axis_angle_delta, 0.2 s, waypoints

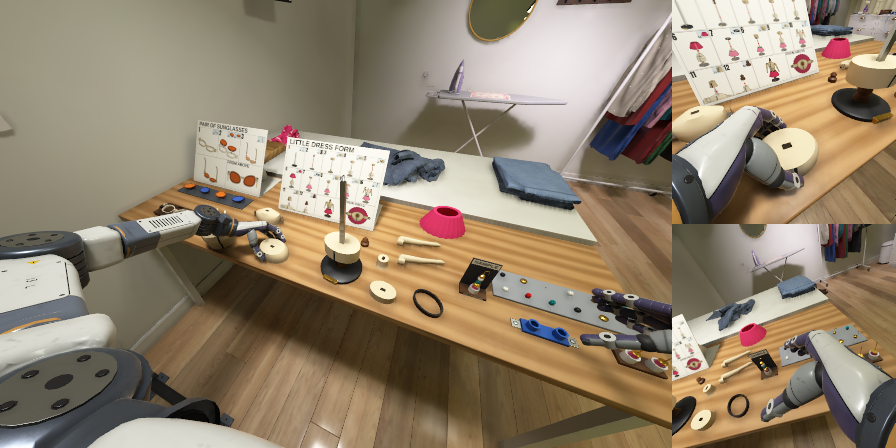R 479 -292 215, 35 74 -57, 91 -43 0, 96, tips 15 -12 123, 21 106 124, 4 106 125, -13 107 122, -28 104 102. L 537 445 26, -4 -58 -81, -98 18 -9, 78, tips 15 1 124, 21 -91 125, 4 -93 125, -12 -91 121, -28 -85 109. Base. Head 23 39. Camera 128 34 573, 71 31 -63, 40 -92 0

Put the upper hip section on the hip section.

right position: 0.0 0.0 0.0
left position: 0.0 0.0 0.0; gripper: 5.9; thumb: 0.1 -3.3 -0.2; index: -0.1 1.7 0.0; middle: 0.0 0.8 0.0; ring: 0.1 0.5 0.0; little: 0.0 -0.4 0.0
